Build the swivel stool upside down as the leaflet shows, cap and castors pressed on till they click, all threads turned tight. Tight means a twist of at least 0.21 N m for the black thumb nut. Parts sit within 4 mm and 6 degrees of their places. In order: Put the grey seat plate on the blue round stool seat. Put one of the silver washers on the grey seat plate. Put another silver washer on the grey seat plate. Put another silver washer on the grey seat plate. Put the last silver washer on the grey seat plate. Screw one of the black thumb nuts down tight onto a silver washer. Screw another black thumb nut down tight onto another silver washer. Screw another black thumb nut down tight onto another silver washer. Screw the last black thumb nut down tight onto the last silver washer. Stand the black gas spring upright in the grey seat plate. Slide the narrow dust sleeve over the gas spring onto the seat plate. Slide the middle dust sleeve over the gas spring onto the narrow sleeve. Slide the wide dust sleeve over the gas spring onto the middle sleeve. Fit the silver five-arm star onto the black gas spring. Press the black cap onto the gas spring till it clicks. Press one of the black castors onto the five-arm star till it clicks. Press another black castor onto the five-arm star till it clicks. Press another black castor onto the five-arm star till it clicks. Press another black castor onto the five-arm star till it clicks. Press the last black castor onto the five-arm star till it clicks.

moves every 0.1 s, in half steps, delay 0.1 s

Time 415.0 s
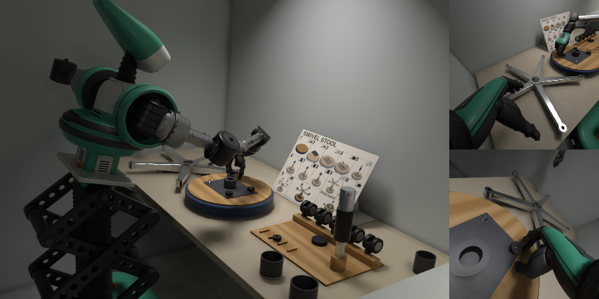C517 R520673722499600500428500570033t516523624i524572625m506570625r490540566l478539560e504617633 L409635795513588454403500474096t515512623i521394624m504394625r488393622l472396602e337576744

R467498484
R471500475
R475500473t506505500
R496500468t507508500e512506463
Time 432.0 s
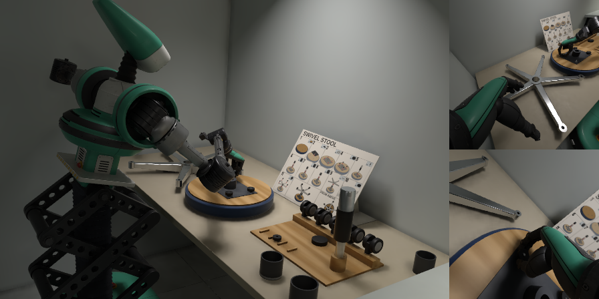C517 R514673720501600501570499572019t514529624i525560624m507566626r490543556l478542551e500634615 L409635795513588454403500474096t515512623i521394624m504394625r488393622l472396602e337576744

R504502496498522502500
R500500500500500500500
hold
hold
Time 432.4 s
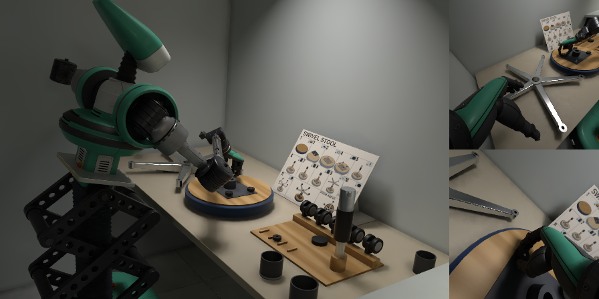C517 R514673720501600501573499568019t514529624i524560624m506566626r490543556l478542551e499635617 L409635795513588454403500474096t515512623i521394624m504394625r488393622l472396602e337576744

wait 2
Rt510529489m499480491
Rt505514496i498495498m500490496
Rt500499500i500501500m501500500
Rm500501500
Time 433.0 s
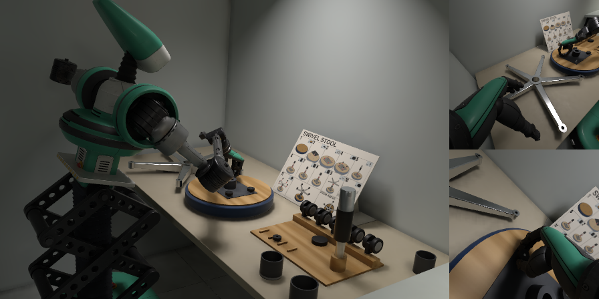C517 R514673720500600501573499569020t514528624i524560624m506566626r490543556l478542551e499635616 L410635794513588454403500474096t515512623i521394624m504394625r488393622l472396602e337576744

Rt501499500i500501500m499501500
R500500498t501499500i500502500m499502500
Rt501497500i500503500m500503500
Rt501494500i500509500m500506499r500499502l500499501
R500498500i499510500r500498506l501498505
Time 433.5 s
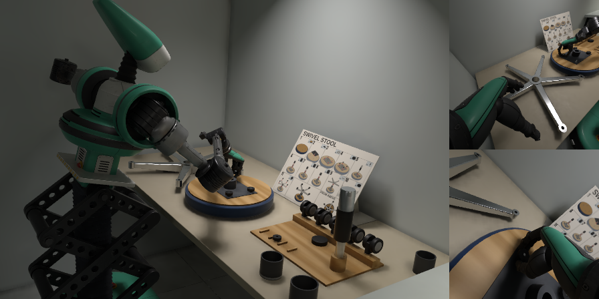C517 R514673720500600501573499568028t514525624i525565625m506570626r490543556l478542551e499635616 L410635794513588454403500474096t515512623i521394624m504394625r488393622l472396602e337576744

Rt500497500i499507500m500502499r500499504l500498504
Ri499502501m500499500l501498504
Rr500500502l500499504
hold
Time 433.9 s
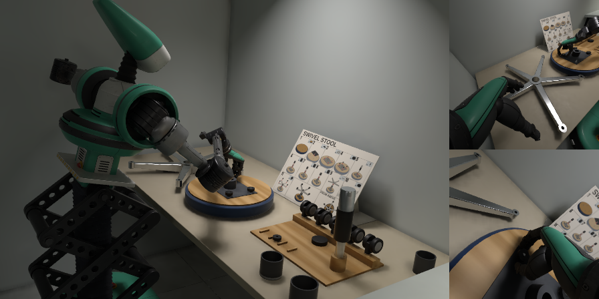C517 R514673720500600501573499568038t515521624i524573625m506573625r490541561l479539556e499635616 L410635794513588454403500474096t515512623i521394624m504394625r488393622l472396602e337576744

R500488500r500500502l500500503
R500472498r500500502
R506450492r500500502
R513432481500502500500r500500502
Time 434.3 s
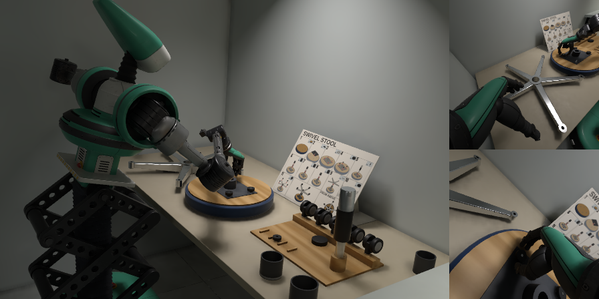C517 R514669720500600501573499568037t515521624i523573626m506573625r490541564l478539559e499634617 L410635794513588454403500474096t515512623i521394624m504394625r488393622l472396602e337576744

R521414471498504500500
R528398459498504500500r500499501e533464484
R534388450498504498500r500499501
R537386444498506498500
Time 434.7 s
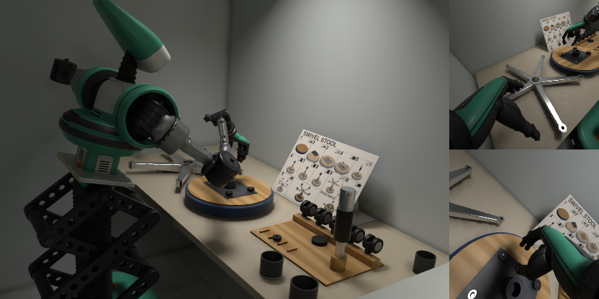C517 R519650713501600501575499566037t515521624i523573626m506572625r490541566l478539560e504629614 L410635794513588453403500474096t515512623i521394624m504394625r488393622l472396602e337576744

R537394434496506500500
R536404420496506500500
R535420406496508498500
R535434394496510498500
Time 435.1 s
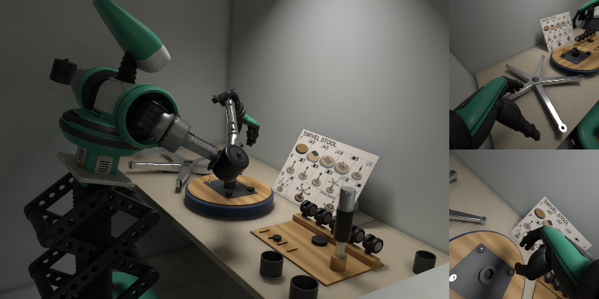C517 R527629698502600499578499562037t515521624i523573626m506572625r490540566l478539560e510622608 L410635795513588453403500474096t515512623i521394624m504394625r488393622l472396602e337576744

R532448384496512498500
R530462378494510498500e505480408
R530476374494510500500
R530490374496510500500
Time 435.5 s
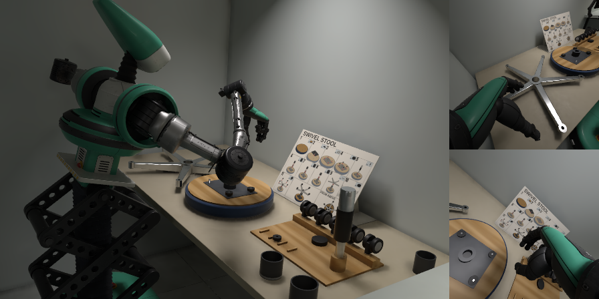C517 R534619674503600497583499556037t515521624i523573626m506572625r490540566l478539560e513618592 L410635794513588453403500474096t515512623i521394624m504394625r488393622l472396602e337576744

R528510374496512498500
R528528378494512498500
R526548389494510498500
R525566401496508500500
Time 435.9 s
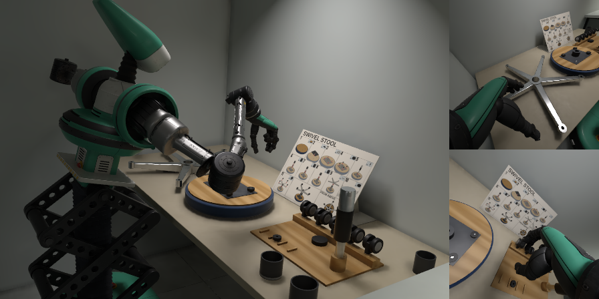C517 R540623648504600494587500549037t515521624i523573626m506572625r490540566l478539560e507615567 L410635794513588453403500474096t515512623i521394624m504394625r488393622l472396602e337576744

R522576419
R519578439498502500500e450430418
R516578451498502498500e465416442
R514584457e470442459
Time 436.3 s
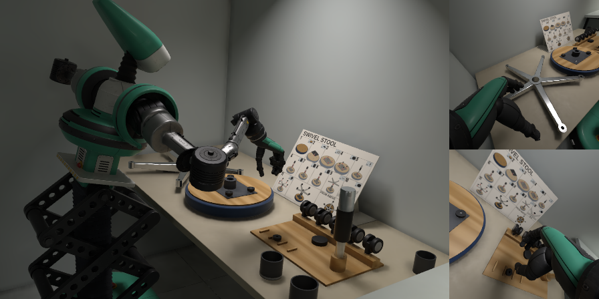C517 R545639632503600492588501547037t515521624i523573626m506572625r490540566l478539560e494605545 L410634794513588454403500474096t515512623i521394624m504394625r488393622l472396602e337576744

R512594459500502500500e469500478
R514606457500504500500e465538486
R518614453
R518612453498504498500
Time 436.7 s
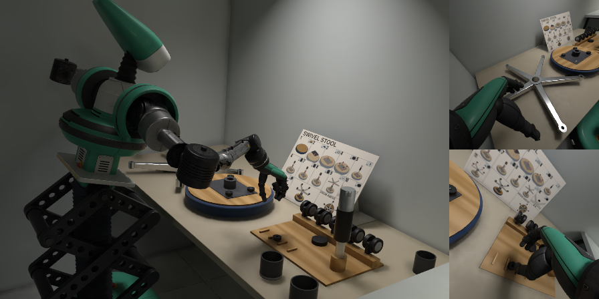C517 R548659623504600492589500545037t515521624i523573626m506572625r490540566l478539560e487602539 L410634794513588454403500474096t515512623i521394624m504394625r488393622l472396602e337576744

R514606457
R510586467
R505560480500502500500
R501534490
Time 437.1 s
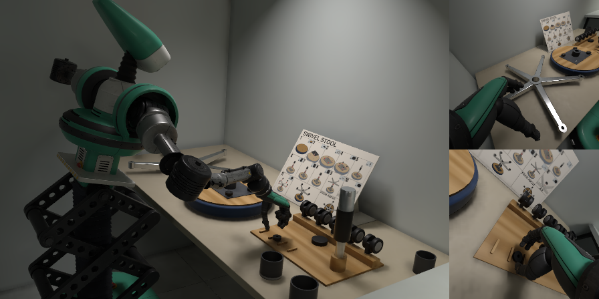C517 R551680614504600491590501544037t515521624i523573626m506572625r490540566l478539560e482610538 L410635794513588454403500474096t515512623i521394624m504394625r488393622l472396602e337576744

R500514496
hold
R500500500
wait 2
R512506497500500498500
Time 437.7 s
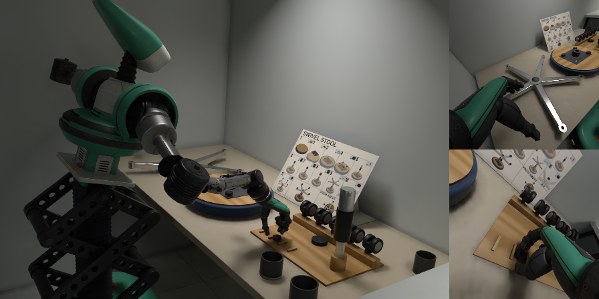C517 R551683614504600491590501543037t515521624i523573626m506572625r490540566l478539560e481612539 L410635794513588454403500474096t515512623i521394624m504394625r488393622l472396602e337576744

R520516497
R516524497
R508526500
R504516500
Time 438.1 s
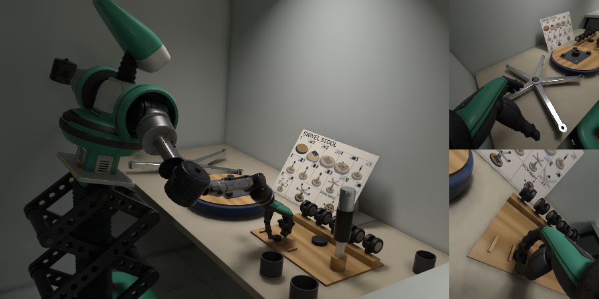C517 R553686613504599491590500543037t515521624i523573626m506572625r490540566l478539560e481615540 L410635794513588454403500474096t515512623i521394624m504394625r488393622l472396602e337576744

hold
hold
Rt500502500i500497500m500497500
Rt500504500i500495500m500495500
Ri500495500m500495500
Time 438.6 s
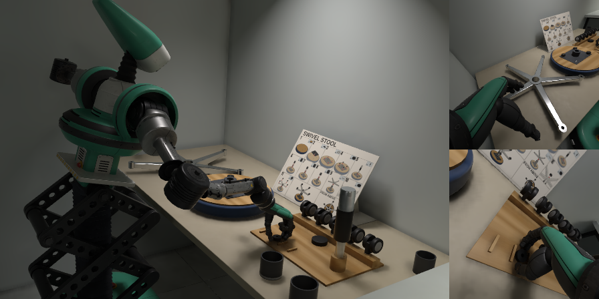C517 R554688614505599491590500543036t515521624i523572625m506572625r490540566l478539560e481616541 L409635794513588454403500474096t515512623i521394624m504394625r488393622l472396602e337576744

R498502498t500504501i500494500m500495500
Ri500494500m500495500
Rt500504500i500494500m500495500
Rt500501500m500499500
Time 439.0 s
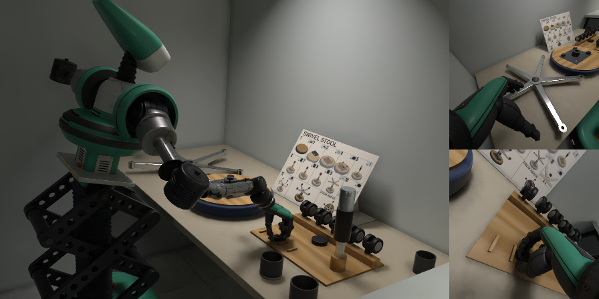C517 R554688613505599491590500543026t515525625i524566626m506565626r490540566l478539560e481616541 L409635794513588454403500474096t515512623i521394624m504394625r488393622l472396602e337576744

Rt501508498i500496499m500498499r500500499
Rt501515496i499493497m500495497r500500497l501501498
Rt502520494i499491496m500492496
Rt501518495r500500497l501501497
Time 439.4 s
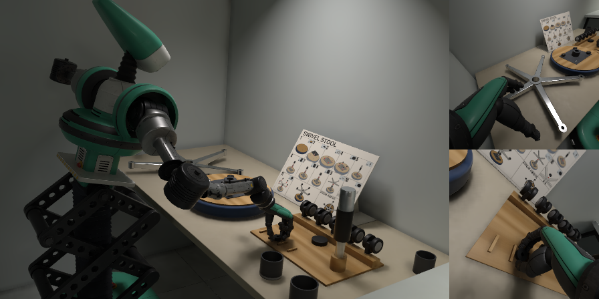C517 R554688613505599491590499543023t515527624i524565626m506564625r490540565l479539559e481616541 L410635794513588454403500474096t515512623i521394624m504394625r488393622l472396602e337576744

Ri498490498m500491497r500500497
Ri498491498r500500497l500500498
Rt502517495r500500497l500500498
hold
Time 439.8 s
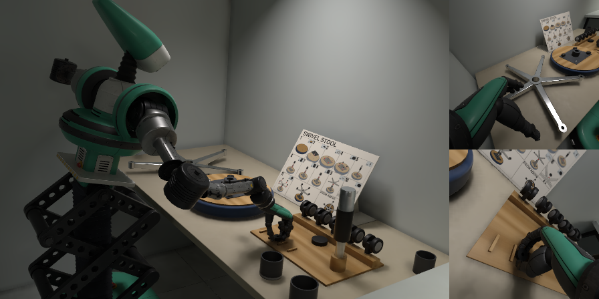C517 R554688613505600491590500543022t515527624i524564625m506564625r490540561l479540556e481616541 L409635794513588454403500474096t515512623i521394624m504394625r488393622l472396602e337576744

R500498500r500501497l500501498
R500486500
R498470504t501515496i499492498m500493497l500501498
R487454519498496500500t501512497i499494498m500494498r499501498l500501498e514472493
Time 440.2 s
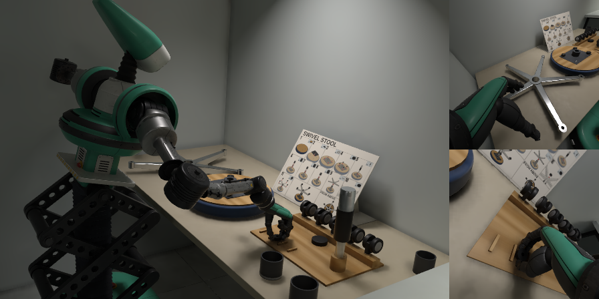C517 R554687613504599491590500543022t515527624i524564625m506564625r490541558l479541553e481616540 L410635794513588454403500474096t515512623i521394624m504394625r488393622l472396602e337576744

R476444535498490500500
R465430554500484500500r500501499
R455420568500480500500r500502499
R446420579500478500500t501513496i499493498
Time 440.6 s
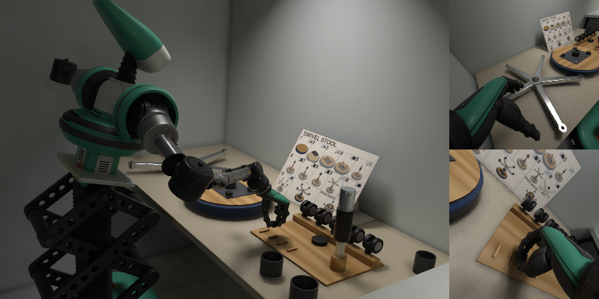C517 R549675620505599491587500549022t515527624i524564625m506564625r490542556l478542551e484610540 L410635794513588454403500474096t515512623i521394624m504394625r488393622l472396602e337576744

R440428587500476502500t501515496i499492498m499493497
R437444593500474502500t502517496i499491498m499492497
R435460599500470500500t502518495m500491496
R431476604500470500500t501515496i499492498m500493497
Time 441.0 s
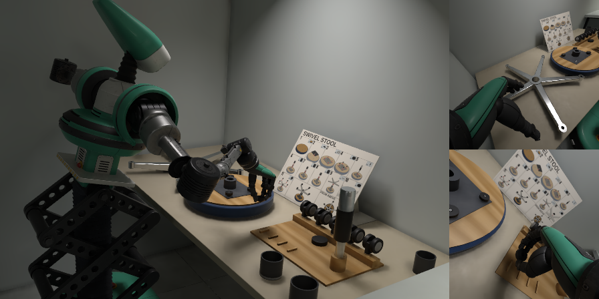C517 R537660638507599492578500563022t515527624i524564625m506564625r490543555l478542551e489615545 L409634794513588454403500474096t515512623i521394624m504394625r488393622l472396602e337576744

R429486606500472502500t501512497i499494498m500494498
R429496608500474502500
R432502610502476500500
R429506608502474500500
